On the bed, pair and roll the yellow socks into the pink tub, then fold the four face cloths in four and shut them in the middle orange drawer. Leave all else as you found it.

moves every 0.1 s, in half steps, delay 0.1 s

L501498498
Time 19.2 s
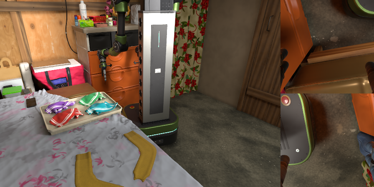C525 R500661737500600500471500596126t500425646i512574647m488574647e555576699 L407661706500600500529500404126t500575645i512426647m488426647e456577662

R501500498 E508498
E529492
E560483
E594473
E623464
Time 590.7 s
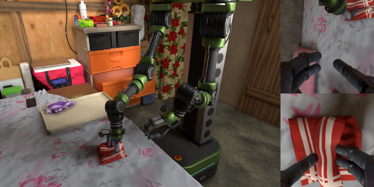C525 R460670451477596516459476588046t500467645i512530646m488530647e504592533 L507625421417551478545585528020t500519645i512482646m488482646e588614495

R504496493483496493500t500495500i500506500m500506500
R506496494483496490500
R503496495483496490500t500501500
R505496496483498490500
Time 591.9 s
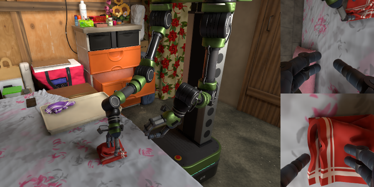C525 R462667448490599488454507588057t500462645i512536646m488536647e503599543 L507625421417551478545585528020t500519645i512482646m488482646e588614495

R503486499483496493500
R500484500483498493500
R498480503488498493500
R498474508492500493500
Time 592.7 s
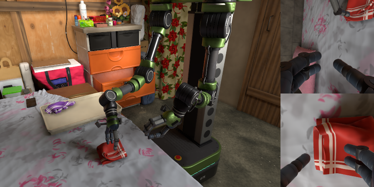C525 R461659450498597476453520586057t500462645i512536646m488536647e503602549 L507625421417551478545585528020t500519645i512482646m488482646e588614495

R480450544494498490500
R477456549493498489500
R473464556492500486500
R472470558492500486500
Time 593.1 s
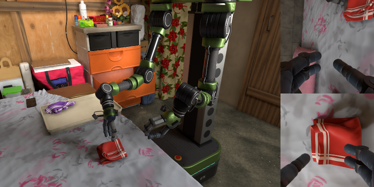C525 R457651457504596472454526585057t500462645i512536646m488536647e502603554 L507625421417551478545585528020t500519645i512482646m488482646e588614495

R469478558494500487500
R473484556494498490500
R477492549496498491500
R483494538495498493500
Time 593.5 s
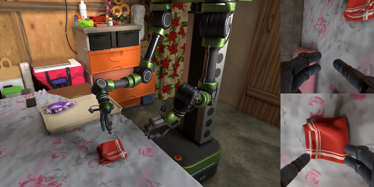C525 R453648465511594469455532583057t500462645i512536646m488536647e501604558 L507625421417551478545585528020t500519645i512482646m488482646e588614495

R489496524
hold
hold
R501498503
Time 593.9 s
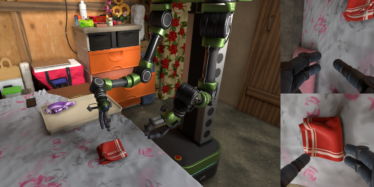C525 R451648468513594468456534583057t500462645i512536646m488536647e500605559 L507625421417551478545585528020t500519645i512482646m488482646e588614495

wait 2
R502506501t500505500i500495500m500495500
R503516499499500497500
R504530498498498496500i500495500m500495500
R504542498496498495500t500501500i500499500m500499500
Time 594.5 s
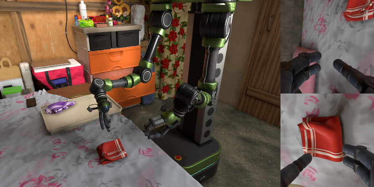C525 R452650468514594467456535582049t500466645i512532646m488532647e500605559 L507625421417551478545585528020t500519645i512482646m488482646e588614495

R504550498494498494500t500506499i500495499m500495499
R504552498494498494500t500502500i500498500m500498500
R505552496494498494500t500505499i500496499m500495499
R505552496495498493500t500499501i500500501m500500501
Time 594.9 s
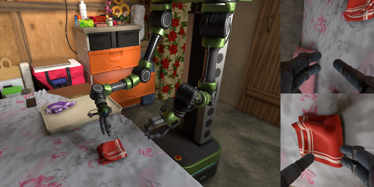C525 R452658467517592465456539581042t500470645i512529646m488529646e498604559 L507625421417552478545585528020t500519645i512482646m488482646e588614495

R504544498496498495500
R503536499496498495500
R503530499m500501500
R502528501
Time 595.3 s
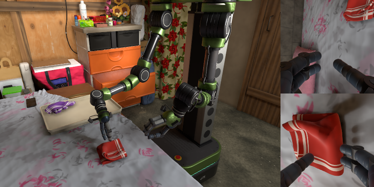C525 R453665467521591463456542579044t500469646i512530647m488530647e496603557 L507625421417552478545585528020t500519645i512482646m488482646e588614495

R502530501
R502528501
R502530501
R502528501
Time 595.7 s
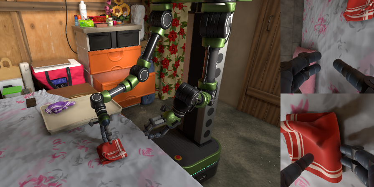C525 R453670467521591463456542579044t500468646i512530647m488530647e495602556 L507625421417552478545585528020t500519645i512482646m488482646e588614495

hold
R501510503
R501502503
hold
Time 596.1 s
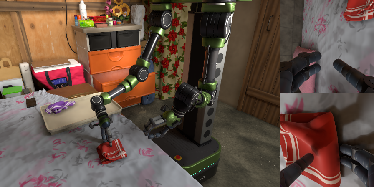C525 R453673467521591463456542579044t500468646i512530647m488530647e495601556 L507625421417551478545585528020t500519645i512482646m488482646e588614495

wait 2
R502500501
R503504499
hold
R502506497
hold
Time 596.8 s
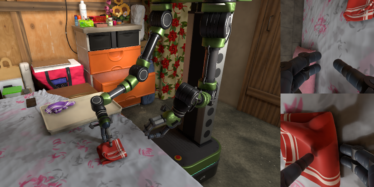C525 R453673467521591463456542579044t500468646i512530647m488530647e494601555 L507625421417551478545585528020t500519645i512482646m488482646e588614495

R503506499i500501500
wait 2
R503504499t500504500i500497500m500497500
R503504499497498498500t500505500i500496500m500496500
R504504498493498496500t500505500
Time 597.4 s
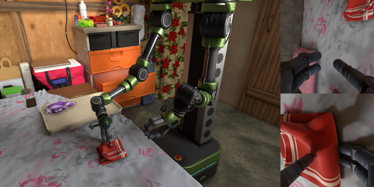C525 R453674466520591463456542579040t500470646i512527646m488528646e494601555 L507625421417551478545585528020t500519645i512482646m488482646e588614495

R504502498490498494500t500505500i500496501m500496501
R504500498490500494500t500505500i500496501m500496501
R504500498490500494500t500505500i500496501
R505502496490500494500t500505500i500495500m500495500
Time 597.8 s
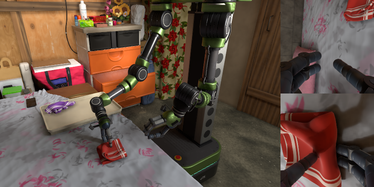C525 R453674466523588459457547577029t500476646i512522647m488522647e493600555 L507625421417551478545585528020t500519645i512482646m488482646e588614495

R505502496490500494500t500505500i500495500m500495500
R503502495490500494500t500505500i500495500m500495500
R502502497490500494500t500505500i500495500m500495500
R502502497489500496500t500506500i500495500m500495500
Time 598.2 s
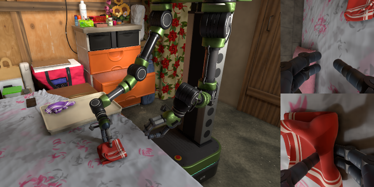C525 R454675465526585455458552574018t500481646i512516647m488517646e491599554 L507625421417551478545585528020t500519645i512482646m488482646e588614495

R504502498489500496500t500506500i500495500m500495500
R504502498490500494500t500506499i500495500m500495500
R504502498490500494500t500507499i500494500m500495500
R504504498490500494500t500502499i500494500m500494500
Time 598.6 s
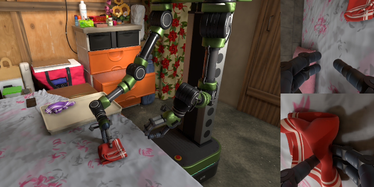C525 R454675464529582450460558571012t500484647i512513647m488513647e489597553 L507625421417551478545585528020t500519645i512482646m488482646e588614495

R504504498490500494500i500493500m500494500
R504504498490500494500i500498499m500493499
Rm500493499
R503500499m500493499
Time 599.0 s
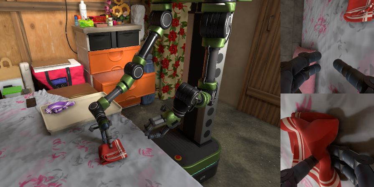C525 R455675464531578445462563568010t500482647i512509647m488509647e485594551 L507625421417551478545585528020t500519645i512482646m488482646e588614495

Rm500493499
Rt500509497i500496499m500494498
Rt500520491i500487494m500487493
Rt500529485i500480490m500479488
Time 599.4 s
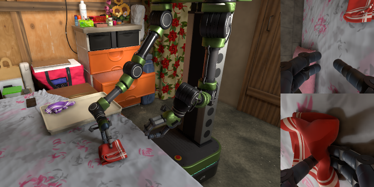C525 R454675463532577444462564567008t500483646i512509646m488507647e485594551 L507625421417551478545585528020t500519645i512482646m488482646e588614495

Rt500531483i500478489m500477487
hold
Ri500480490
hold
R504496500
R508486498499502502500
R512472495500504504500
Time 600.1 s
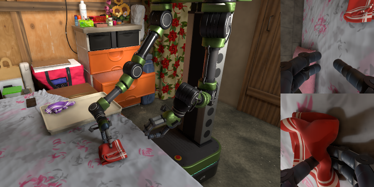C525 R455675463532577444462564567005t500484645i512507645m488506646e486595552 L507625421417552478545585528020t500519645i512482646m488482646e588614495

R515456495499506506500
R516444496498508508500
R518434501498510508500
R519430506499510509500
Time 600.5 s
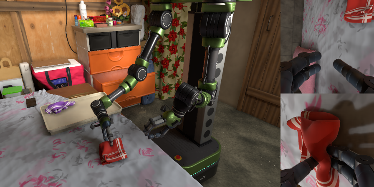C525 R457669462527578443462563568005t500485645i512507645m488506646e497603559 L507625421417551478545585528020t500519645i512482646m488482646e588614495

R519426511499512511500
R518428513499510511500
R518428517497510510500
R516428521498510508500
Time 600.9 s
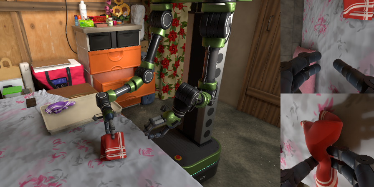C525 R459657464519579442463561570005t500485645i512507645m488506646e506609566 L507625421417551478545585528020t500519645i512482646m488482646e588614495

R515430527498510508500
R513432530499510509500
R512436535499510509500
R510438538499510509500
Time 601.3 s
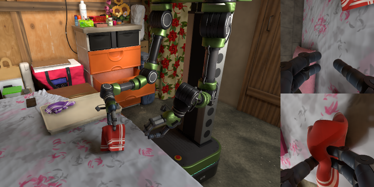C525 R461646468512579441463559572005t500485645i512507646m488506646e513612572 L507625421417551478545585528020t500519645i512482646m488482646e588614495

R511440541498508508500
R510440543498508508500
R510444547499510509500
R512448551499510511500
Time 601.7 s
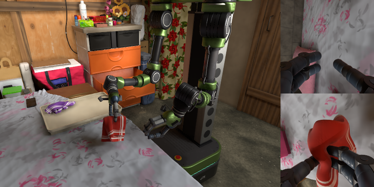C525 R463637474505579440464558573005t500485645i512507646m488506646e519613578 L507625421417551478545585528020t500519645i512482646m488482646e588614495

R512454555499512511500
R512458560499512511500
R510464563500512512500
R508470567500512512500
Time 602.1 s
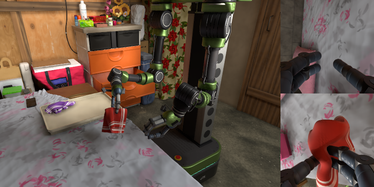C525 R464629483496579439466556575005t500485645i512507646m488506646e526614584 L507625421417551478545585528020t500519645i512482646m488482646e588614495

R507476568500512512500
R505480572499512511500
R503482571499510511500
R500484572499510511500
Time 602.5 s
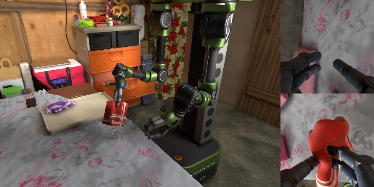C525 R465625494487578439467554577005t500485645i512507646m488506646e535614591 L507625421417551478545585528020t500519645i512482646m488482646e588614495

R500486572499510511500
R500488572499510509500
R499492573499510509500
R497494570499508509500
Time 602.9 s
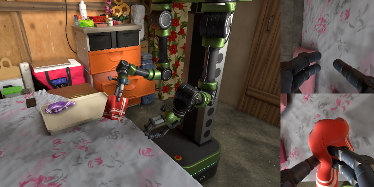C525 R464623506480577440468553579005t500485645i512507646m488506646e543613595 L507625421417551478545585528020t500519645i512482646m488482646e588614495

R496496567499508509500
R497496558500508507500
R497498549
R498498536500504504500
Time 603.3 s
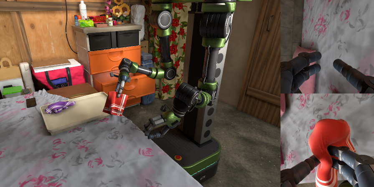C525 R463623516473576440469552580005t500485645i512507646m488506646e550612595 L507625421417552478545585528020t500519645i512482646m488482646e588614495

R500498521
hold
hold
hold
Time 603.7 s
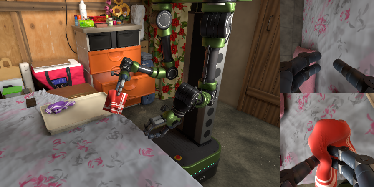C525 R463623520472575441469552580005t500485645i512508646m488506646e551612595 L507625421417552478545585528020t500519645i512482646m488482646e588614495

hold
hold
B500495493
B500486480
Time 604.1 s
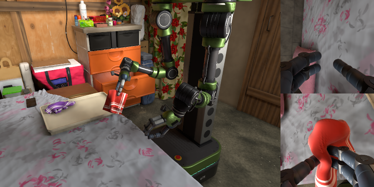C525 R463623520472575441469551580005t500485645i512508646m488506646e551612596 L506625421417552478545585528020t500519645i512482646m488482646e588614496

B499475464
B498465450
B497457439
B496452431
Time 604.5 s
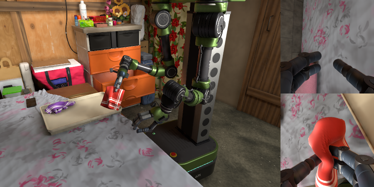C525 R455623543465575445479551583005t500485645i512508646m488506646e552612611 L487625441415551488548585522020t500519645i512482646m488482646e574614507

B495450428
B496451428
R504498501500502500500 B496454432
B497459440
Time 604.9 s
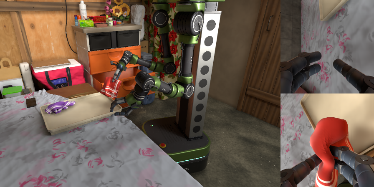C525 R448623588454575453497552586005t500485645i512508646m488506646e557612634 L457625481415552506552585512020t500519645i512482646m488482646e557614527

B498467452
Rt500528485 B499477467
B499488482
B501495491
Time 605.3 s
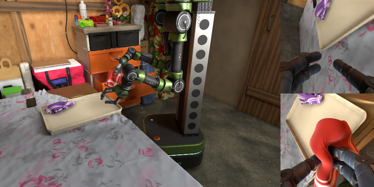C525 R448623616448575459508552585004t500485645i512508646m488506646e562612645 L444625508416552516553585505020t500519645i512482646m488482646e550614539

B505496488
B510492476
B515486462
B520481450
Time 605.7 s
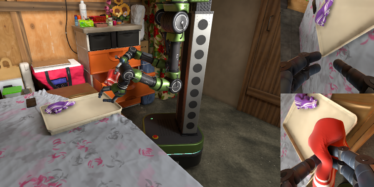C525 R447622623446576463513551585004t500485645i512508646m488506646e561612648 L437625516417551521553585503020t500519645i512482646m488482646e542614543

B524477441
B526474433
B528471427
B529470423
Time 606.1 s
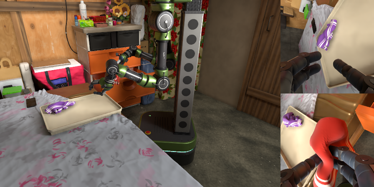C525 R444623654440576473528551581004t500485645i512508646m488507646e560612657 L415625550422552536553585493020t500519645i512482646m488482646e522614558

B529469422
B529470422
B528471425
B526473430
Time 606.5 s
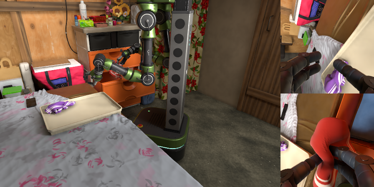C525 R448623692436575487545551573004t500486645i512508646m488507646e562612669 L396625598432552553550585481020t500519645i512482646m488482646e502614580

B524476438
R502498499 B520480448
B516485459
B511489470
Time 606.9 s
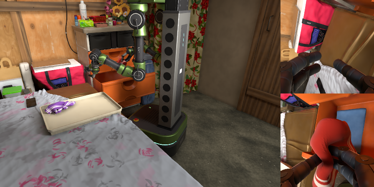C525 R457623720434575498557552564004t500486645i512508646m488507647e565612676 L389625636442552563546585472020t500519645i512482646m488482646e492614598

B507494483
hold
hold
hold
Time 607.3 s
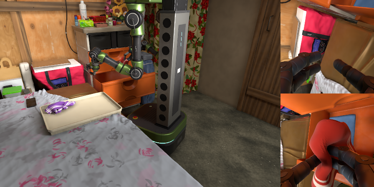C525 R460623726434575501560551561004t500486645i512508646m488507647e566612678 L389625645445552566544585471020t500519645i512482646m488482646e490614602

hold
hold
hold
hold
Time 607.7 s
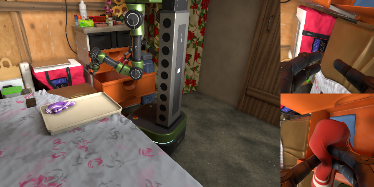C525 R459623726434575501560551561004t500486645i512508646m488507647e566612678 L389625645445552566544585471020t500519645i512482646m488482646e490614602

hold
hold
hold
hold
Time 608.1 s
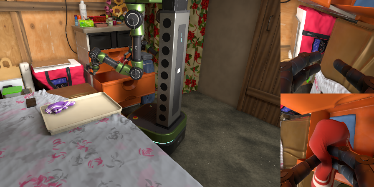C525 R459623726434575501560551561004t500486645i512508646m488507647e566612678 L389625645445552566544585471020t500519645i512482646m488482646e490614602

hold
hold
hold
hold
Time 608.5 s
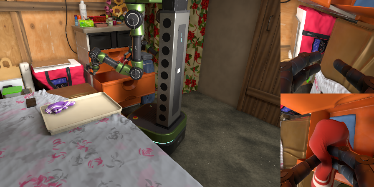C525 R459623726434575501560551561004t500486645i512508646m488507647e566612678 L389625645445552566544585471020t500519645i512482646m488482646e490614602

hold
hold
hold
hold
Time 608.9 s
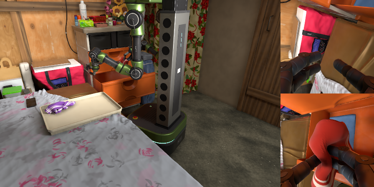C525 R459623726434575501560551561004t500486645i512508646m488507647e566612678 L389625645445552566544585471020t500519645i512482646m488482646e490614602

hold
R490500497
R477502494
R460506492498498501500
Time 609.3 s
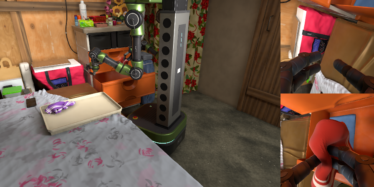C525 R459623726434575501560551561004t500486645i512508646m488507647e565612678 L389625645445552566544585471020t500519645i512482646m488482646e490614602

R446508489
R434514490500496503500
R429518489
R426522489500496503500
